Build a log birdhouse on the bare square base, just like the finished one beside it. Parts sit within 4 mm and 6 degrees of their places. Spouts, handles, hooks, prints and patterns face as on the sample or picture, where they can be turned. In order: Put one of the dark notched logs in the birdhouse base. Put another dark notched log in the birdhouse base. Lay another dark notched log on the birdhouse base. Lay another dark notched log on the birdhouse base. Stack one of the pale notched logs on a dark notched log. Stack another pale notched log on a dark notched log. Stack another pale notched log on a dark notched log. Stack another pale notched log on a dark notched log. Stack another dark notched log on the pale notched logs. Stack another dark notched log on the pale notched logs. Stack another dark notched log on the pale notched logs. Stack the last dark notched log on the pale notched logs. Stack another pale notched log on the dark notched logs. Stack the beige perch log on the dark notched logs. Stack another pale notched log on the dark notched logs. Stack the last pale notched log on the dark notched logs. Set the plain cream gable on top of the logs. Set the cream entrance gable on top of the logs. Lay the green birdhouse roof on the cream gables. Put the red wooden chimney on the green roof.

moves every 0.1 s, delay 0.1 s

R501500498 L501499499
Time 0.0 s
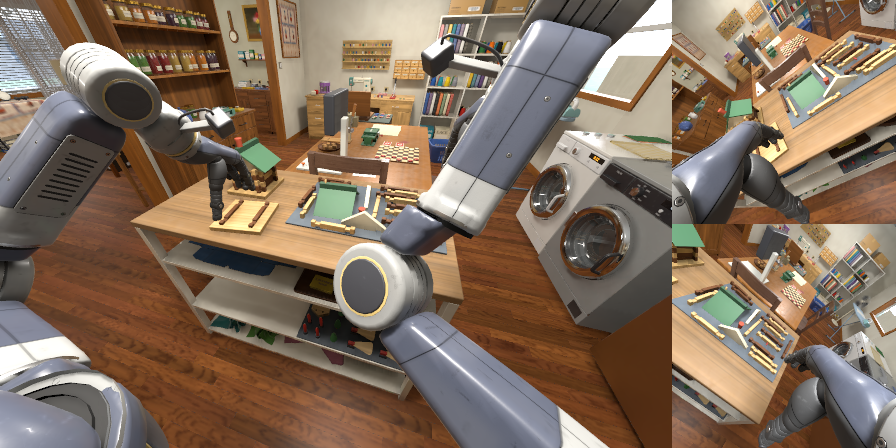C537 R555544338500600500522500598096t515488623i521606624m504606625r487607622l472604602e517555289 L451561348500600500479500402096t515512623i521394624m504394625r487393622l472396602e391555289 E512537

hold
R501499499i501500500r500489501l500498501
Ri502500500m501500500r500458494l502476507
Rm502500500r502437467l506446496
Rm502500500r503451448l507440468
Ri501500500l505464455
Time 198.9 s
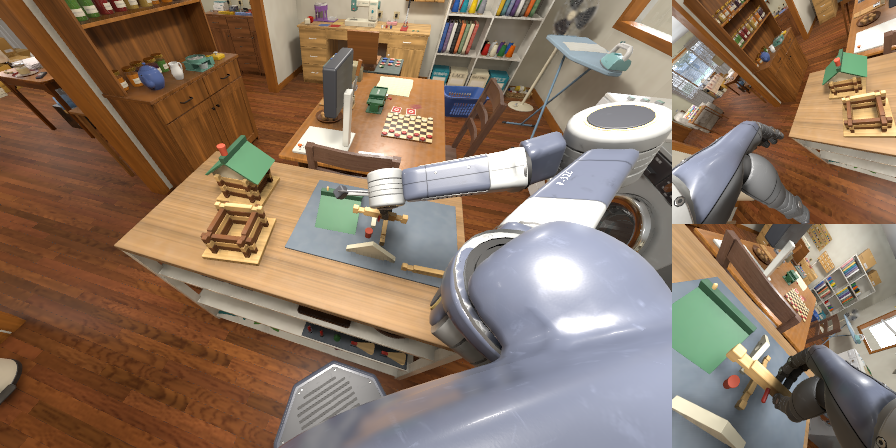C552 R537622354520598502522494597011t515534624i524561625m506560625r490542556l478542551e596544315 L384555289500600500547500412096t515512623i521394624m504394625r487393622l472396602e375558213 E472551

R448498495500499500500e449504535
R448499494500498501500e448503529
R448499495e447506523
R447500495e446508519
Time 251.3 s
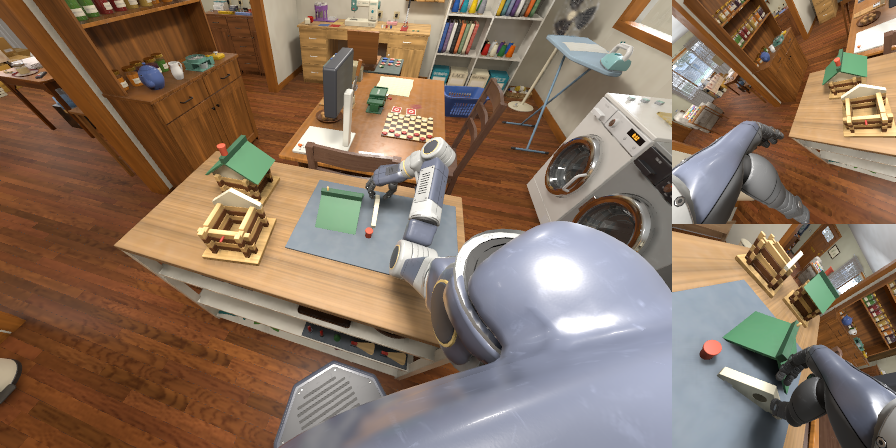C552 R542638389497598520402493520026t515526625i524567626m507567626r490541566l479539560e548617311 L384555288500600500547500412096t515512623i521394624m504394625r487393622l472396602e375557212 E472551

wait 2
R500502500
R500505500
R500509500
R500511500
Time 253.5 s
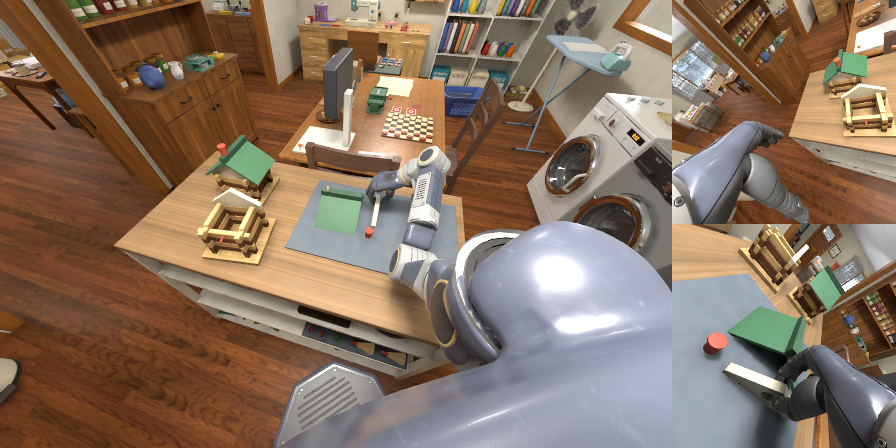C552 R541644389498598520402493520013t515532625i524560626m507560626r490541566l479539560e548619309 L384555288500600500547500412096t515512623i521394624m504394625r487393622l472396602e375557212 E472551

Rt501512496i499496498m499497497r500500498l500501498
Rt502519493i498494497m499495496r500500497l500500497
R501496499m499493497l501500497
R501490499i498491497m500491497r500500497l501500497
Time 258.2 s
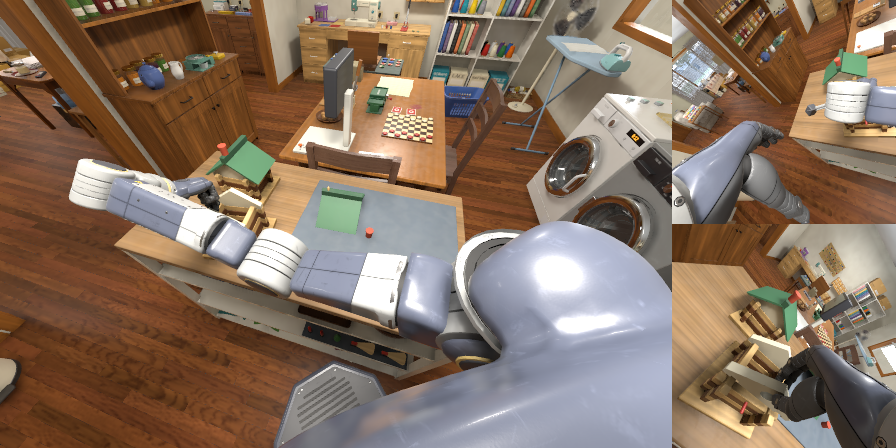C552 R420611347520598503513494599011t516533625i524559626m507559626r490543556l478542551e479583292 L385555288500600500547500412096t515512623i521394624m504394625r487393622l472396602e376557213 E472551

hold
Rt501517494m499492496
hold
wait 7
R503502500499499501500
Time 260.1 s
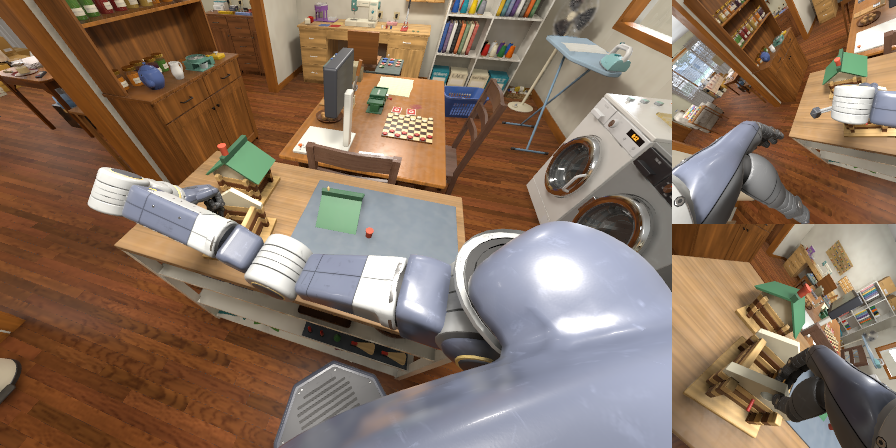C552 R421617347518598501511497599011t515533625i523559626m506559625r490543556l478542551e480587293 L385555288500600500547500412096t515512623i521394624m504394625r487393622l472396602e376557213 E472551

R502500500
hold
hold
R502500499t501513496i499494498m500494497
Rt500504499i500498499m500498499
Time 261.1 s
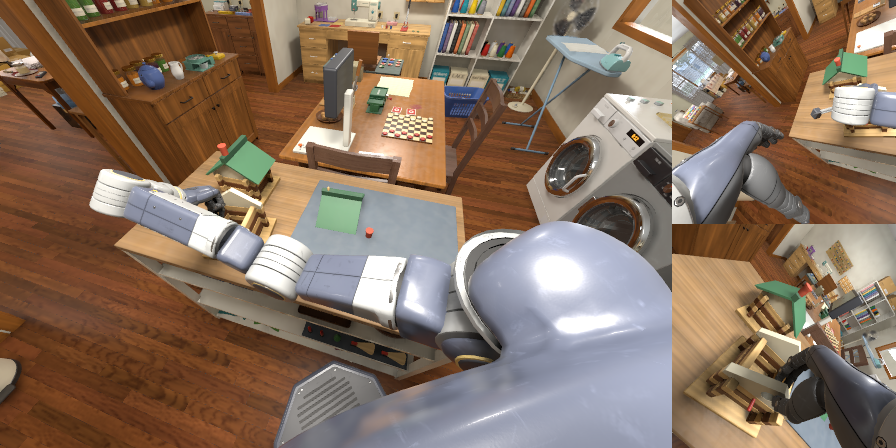C552 R421618347519598501511497599016t515530625i524562625m506561625r490543556l478542551e480587292 L385555288500600500547500412096t515512623i521394624m504394625r487393622l472396602e376557213 E472551

Rm500506500r500499504l500499503
Rr500498507l501498505
Rl500499503
R502498499r500500504
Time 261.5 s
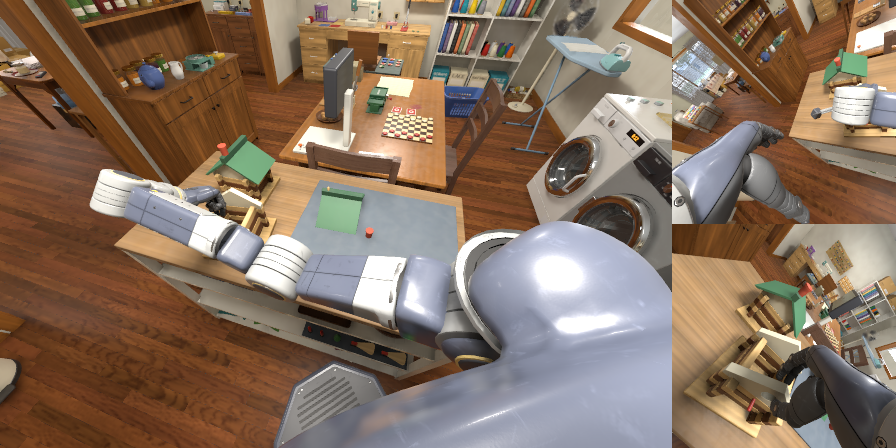C552 R421618347519598501511497599029t515525625i524568625m506568625r490541560l478540554e480587292 L385555288500600500547500412096t515512623i521394624m504394625r487393622l472396602e376557213 E472551

R502494499r500500502l500500502
R502489500r500500502
R502479500
R502470500r500500501l501500502
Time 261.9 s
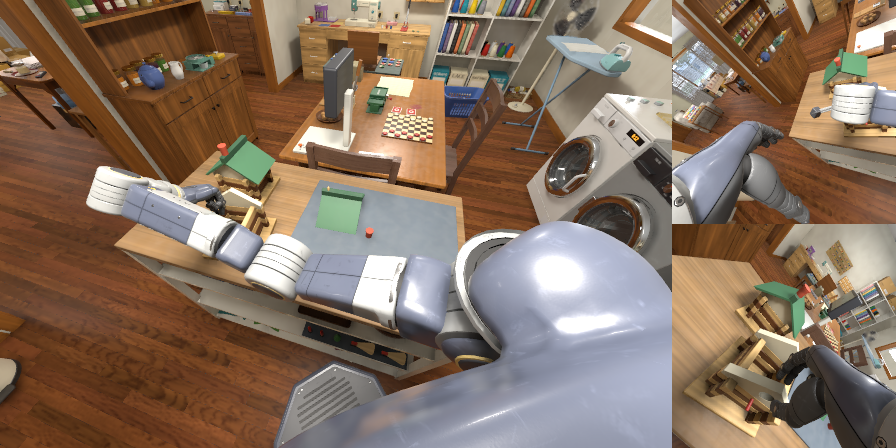C552 R421616347519598501511497599029t514524625i524569625m506569625r490540565l478540557e480587293 L385555288500600500547500412096t515512623i521394624m504394625r487393622l472396602e376557213 E472551

R502463499r500500501
R502462499
R502467499
R502475499
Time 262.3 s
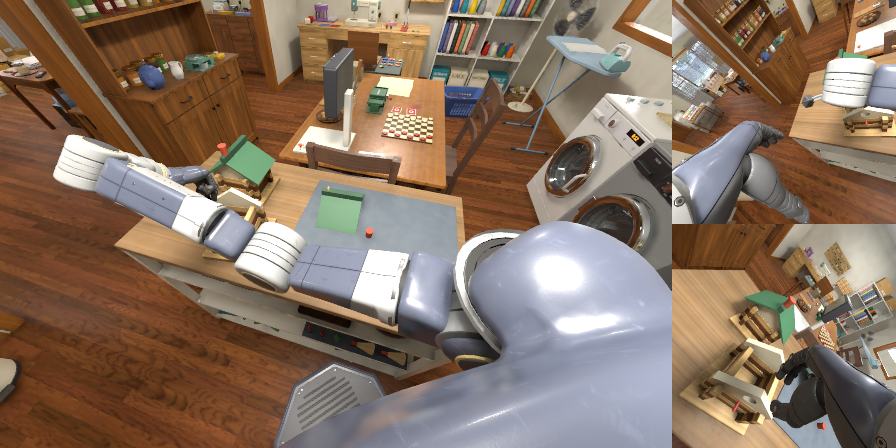C552 R421601347518598501511497599029t515524625i524569625m506569625r490540566l479540559e478579294 L385555288500600500547500412096t515512623i521394624m504394625r487393622l472396602e376557213 E472551

R502483499
R501490500
R501495500
hold
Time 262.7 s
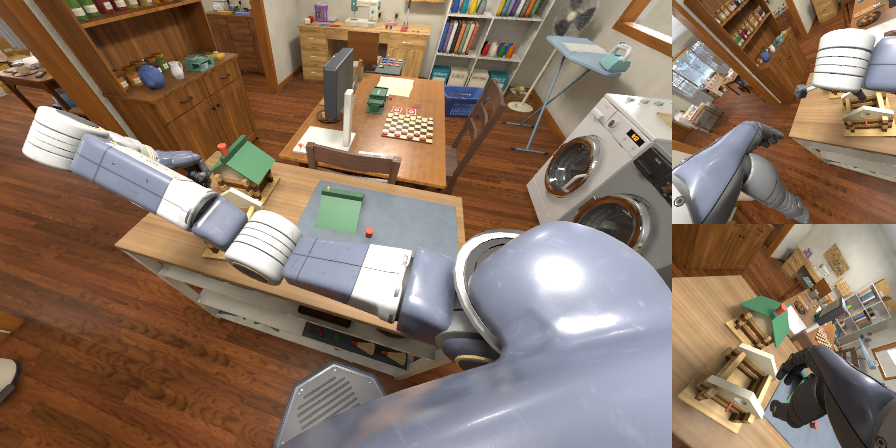C552 R421593347519598501511497599029t515524625i524569625m506569625r490540566l479540559e477574294 L385555288500600500547500412096t515512623i521394624m504394625r487393622l472396602e376557213 E472551

hold
R503500499500499500500
R503500500499498500500
R504500502498497499500
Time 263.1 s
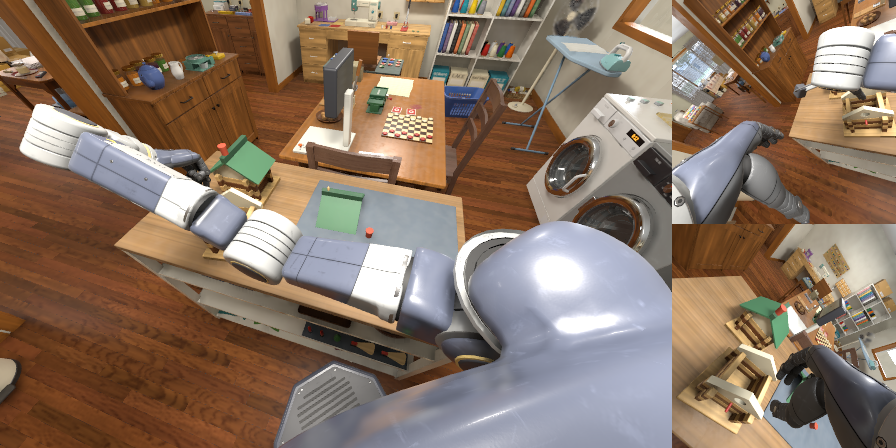C552 R421593347519598501511497599029t515524625i524569625m506569625r490540566l479540559e477574294 L385555288500600500547500412096t515512623i521394624m504394625r487393622l472396602e376557213 E472551

R505499503497496497500
R506500504496494496500
R508501505495491495500e505498510
R510501506494488494500e507498516
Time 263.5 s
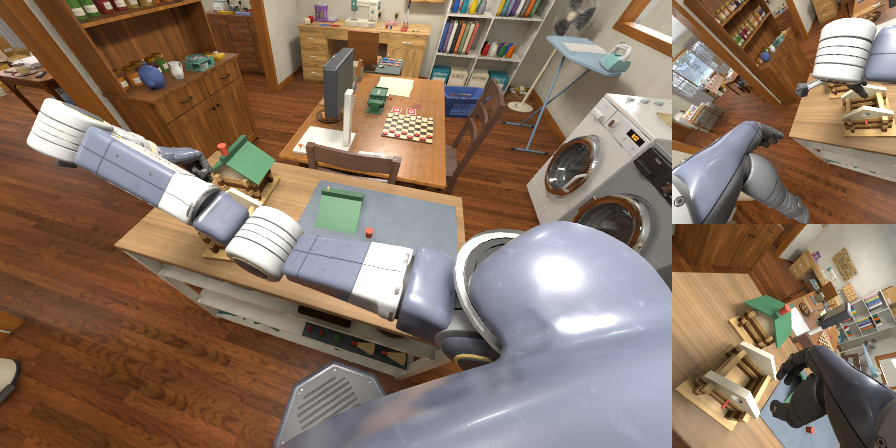C552 R422593348522598498506501600029t515524625i524569625m506569625r490540566l479540559e477573296 L385555288500600500547500412096t515512623i521394624m504394625r487393622l472396602e376557213 E472551

R512501508493487492500e509495517
R513502510492485492500e509494518
R515502510490483491500e510494517
R517502511490481491500e510494519
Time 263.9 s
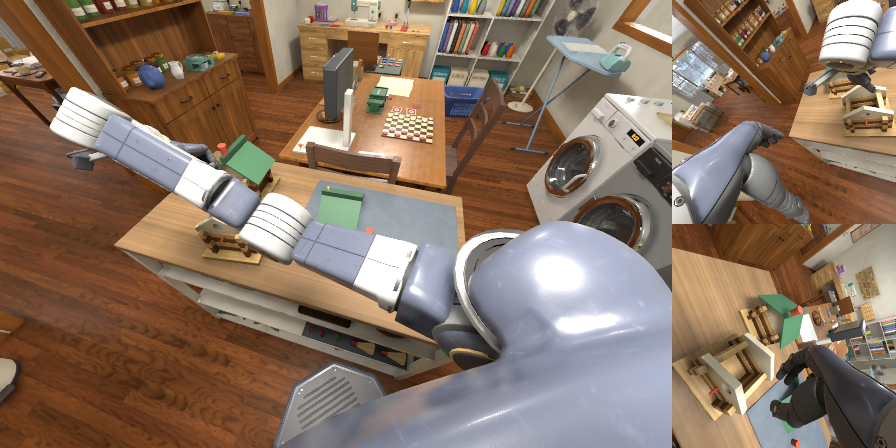C552 R427594352535594493485513598029t515524625i524569625m506569625r490540566l479540559e481572303 L385555288500600500547500412096t515512623i521394624m504394625r487393622l472396602e376557213 E472551

R520502512489479490500e515495520
R522503513488477490500e516494521
R524504514487475490500e517494521
R527505515487474490500e518494522
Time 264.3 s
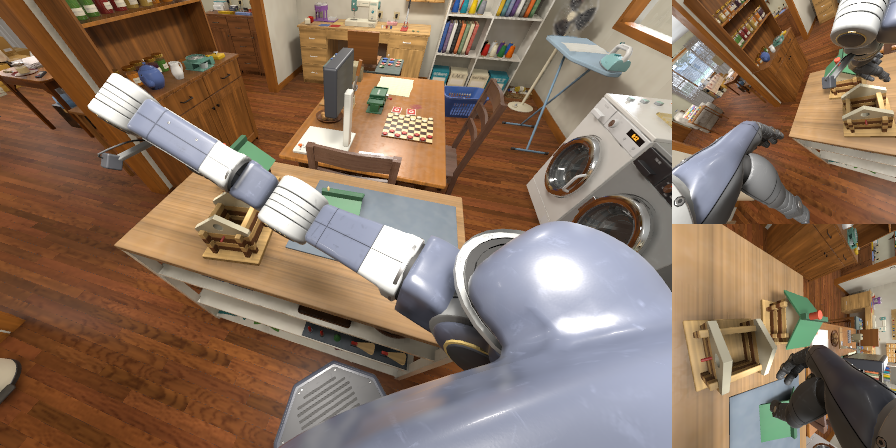C552 R435596357551586492459533585029t515524625i524569625m506569625r490540566l479540559e487571312 L385555288500600500547500412096t515512623i521394624m504394625r487393622l472396602e376557213 E472551

R529505515486473490500e521492522
R531505515485471491500e524491523
R533506516484470492500e525493520
R534507516484470494500e525492520
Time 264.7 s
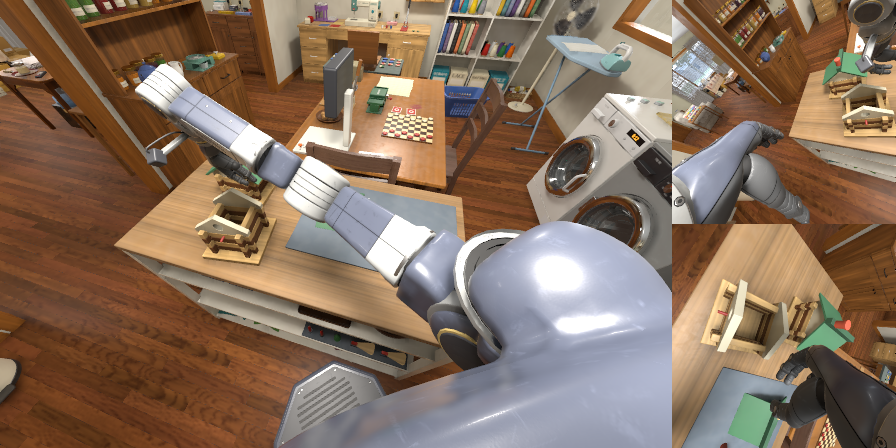C552 R448598365566575499436556553029t515524625i524569625m506569625r490540566l479540559e497568322 L385555288500600500547500412096t515512623i521394624m504394625r487393622l472396602e376557212 E472551

R535508516483470495500e526492517
R537508515483469497500e527491518
R537509514483469499500e530491516
R537510513483470501500e529490514
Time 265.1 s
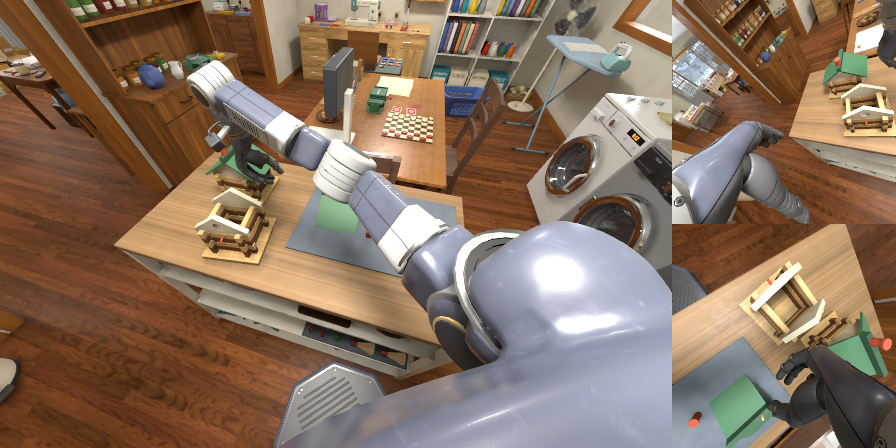C552 R461600371570571511428569510029t515524625i524569625m506569625r490540566l479540559e509565330 L385555288500600500547500412096t515512623i521394624m504394625r487393622l472396602e376557212 E472551

R538511511483471503500e528493512
R537510510483473505500e528493509
R536510508484474507500e527491509
R535510507485475509500e527493507
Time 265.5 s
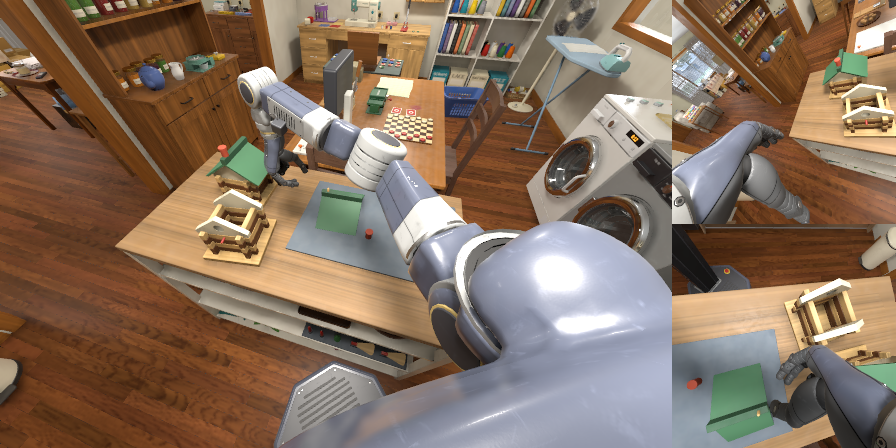C552 R478607378558578523435562456029t515524625i524569625m506569625r490540566l479540559e523562336 L384556288500600500547500412096t515512623i521394624m504394625r487393622l472396602e376558212 E472551

R533509506486477511500e526493505
R532509504488479512500
R530508503489481513500
R527507501490483514500
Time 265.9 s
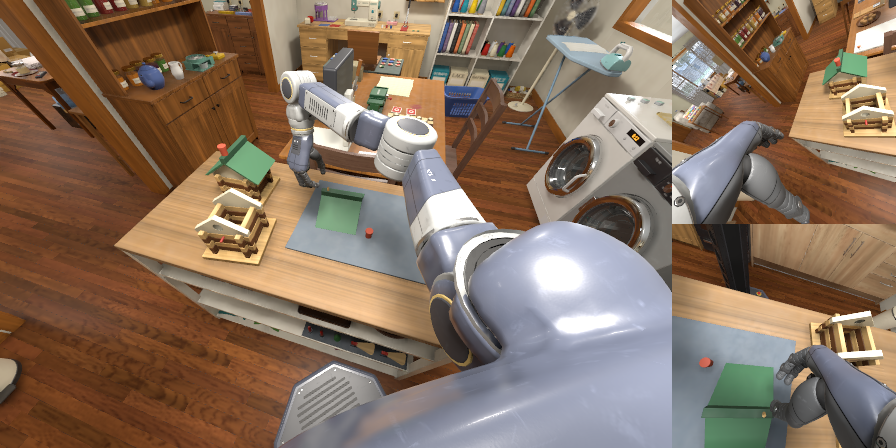C552 R492611381537590523448540424029t515524625i524569625m506569625r490540566l479540559e537560338 L384555288500600500547500412096t515512623i521394624m504394625r487393622l472396602e375557212 E472551

R525506501492485514500e522491501
R523505500494487514500
R521503500495489513500
R518503499496490513500
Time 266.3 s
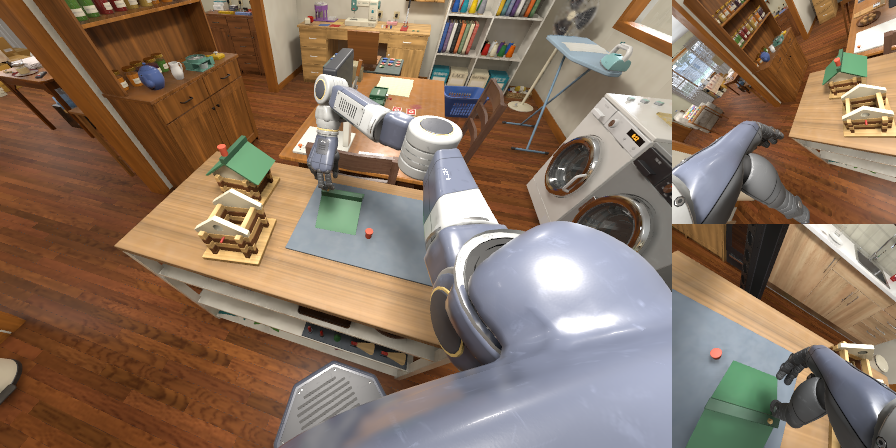C552 R502615382512598517462521410029t515524625i524569625m506569625r490540566l479540559e547560338 L384556288500600500547500412096t515512623i521394624m504394625r487393622l472396602e375558212 E472551

R516501500497492512500
R514501499498493510500
R512501499498495508500e509487500
R509500499499497507500e502465499 Le499500501
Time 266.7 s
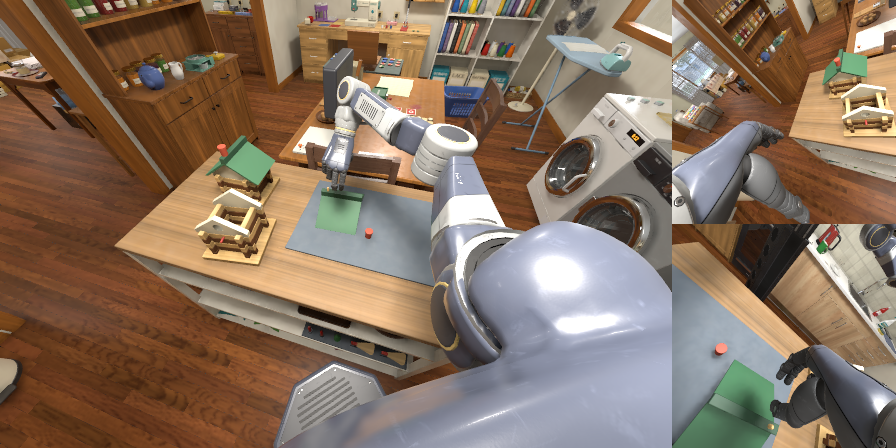C552 R507616382494599513470511405029t515524625i524569625m506569625r490540566l479540559e554563337 L384556288500600500547500412096t515512623i521394624m504394625r487393622l472396602e375558212 E472551

R507499500500498505500e500476499
R504498499500498503500e499494499
hold
hold
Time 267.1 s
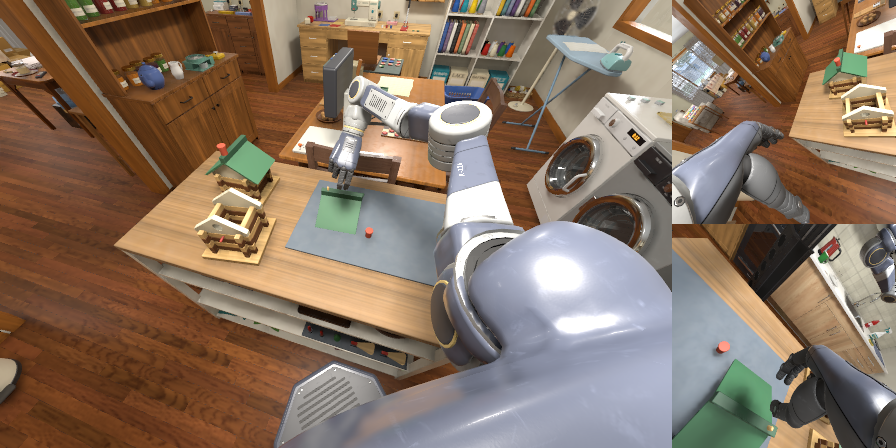C552 R510615382484598512475507403029t515524625i524569625m506569625r490540566l479540559e556553337 L384555288500600500547500412096t515512623i521394624m504394625r487393622l472396602e375557212 E472551

hold
R501500498
hold
R500503498
R500507498
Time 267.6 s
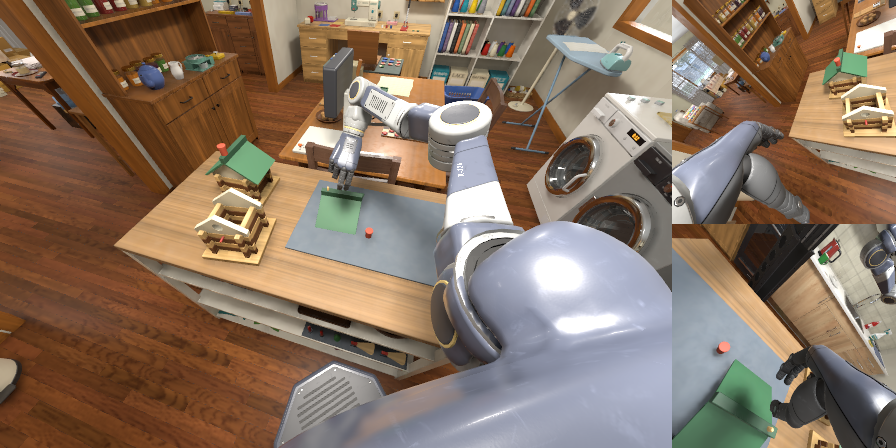C552 R510616382484598511475507403029t515524625i524569625m506569625r490540566l479540559e556553337 L384555288500600500547500412096t515512623i521394624m504394625r487393622l472396602e375557212 E472551

R500515498500501501500
R500524498
R500526498
R500524499
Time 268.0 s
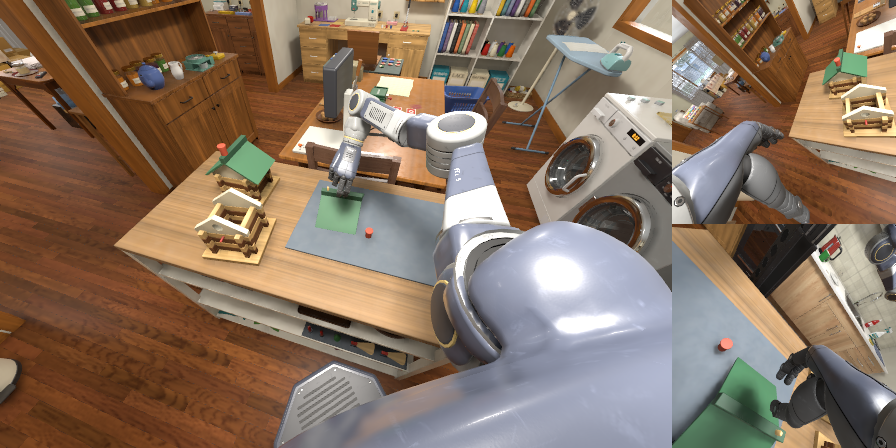C552 R510624382483598511474506404029t515524625i524569625m506569625r490540566l479540559e557557337 L384555288500600500547500412096t515512623i521394624m504394625r487393622l472396602e375557212 E472551

R500518499
R500511498
R501504498
R501501499
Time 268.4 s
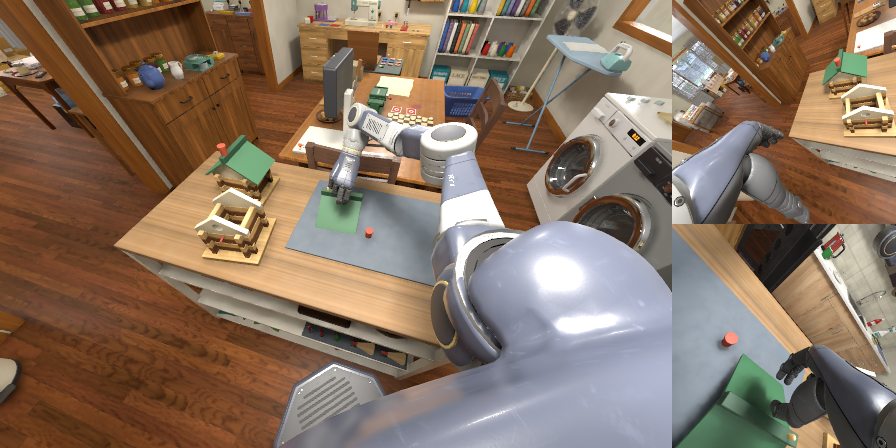C552 R510631382483598511474507404029t515524625i524569625m506569625r490540566l479540559e555562337 L384555288500600500547500412096t515512623i521394624m504394625r487393622l472396602e375557212 E472551

R501500499
hold
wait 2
R500499498
R499499498e495496501
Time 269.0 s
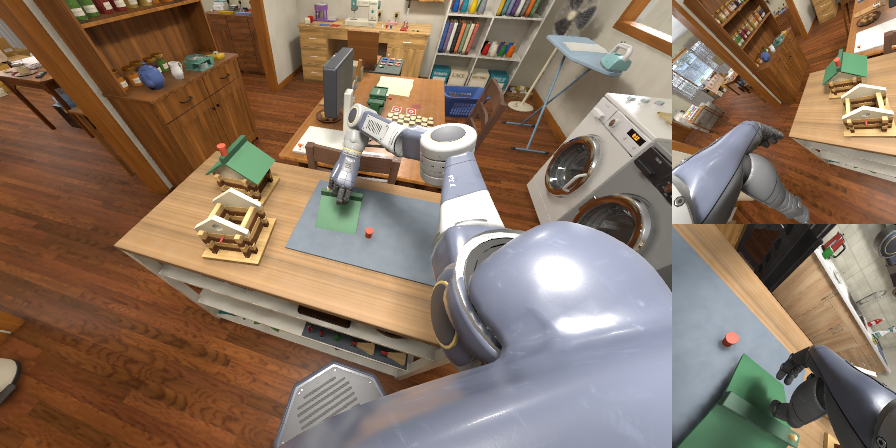C552 R510631382483598511474507404029t515524625i524569625m506569625r490540566l479540559e555563337 L384555288500600500547500412096t515512623i521394624m504394625r487393622l472396602e375557212 E472551

Re495497501
R500499498
hold
hold
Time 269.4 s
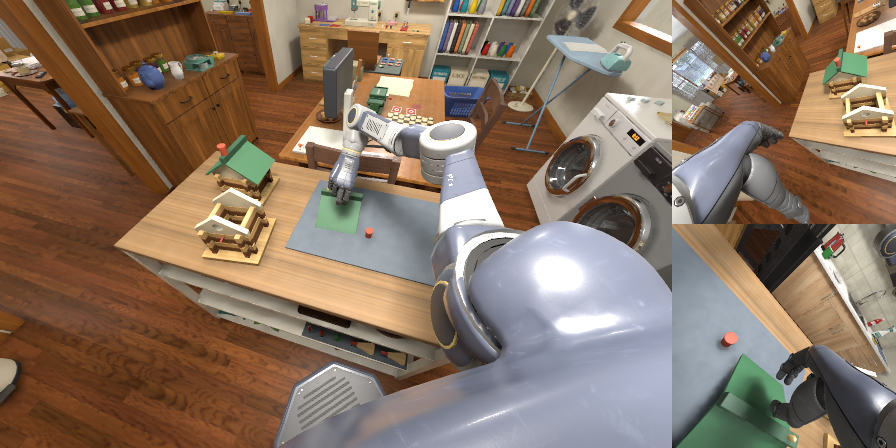C552 R509631381483598511474507404029t515524625i524569625m506569625r490540566l479540559e555562337 L384555288500600500547500412096t515512623i521394624m504394625r487393622l472396602e375557212 E472551

R501499505503501502500
R501499511506501505500
R501500516510502507500
R500501518512503508500
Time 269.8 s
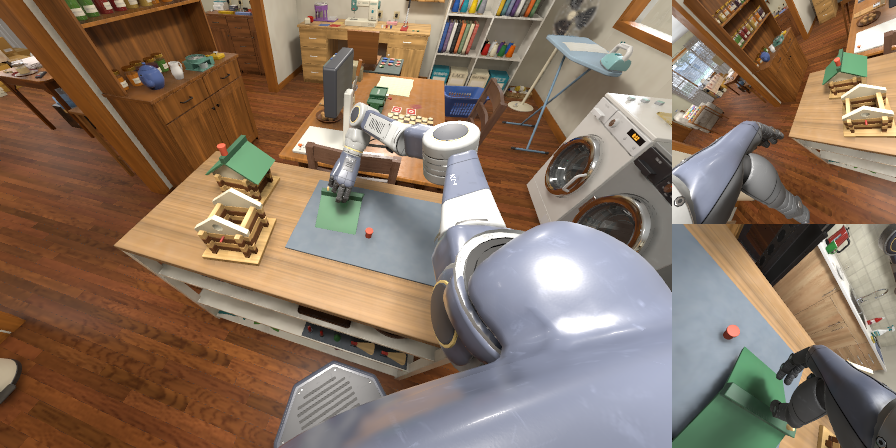C552 R509631385479596518473511405029t515524625i524569625m506569625r490540566l479540559e556562337 L384555288500600500547500412096t515512623i521394624m504394625r487393622l472396602e375557212 E472551

R500500515509502506500
R500499510504501503500
R500499505
hold
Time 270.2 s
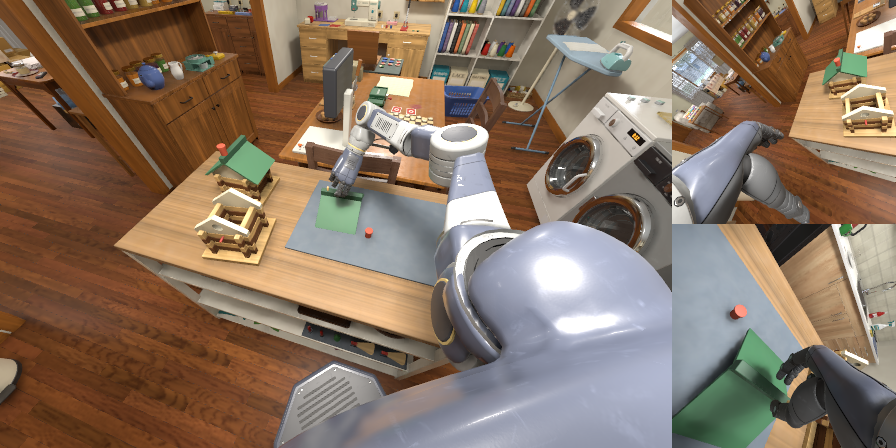C552 R509631392473592528469519407029t515524625i524569625m506569625r490540566l479540559e559562337 L384555288500600500547500412096t515512623i521394624m504394625r487393622l472396602e375557212 E472551

hold
hold
R502502499
R502505500
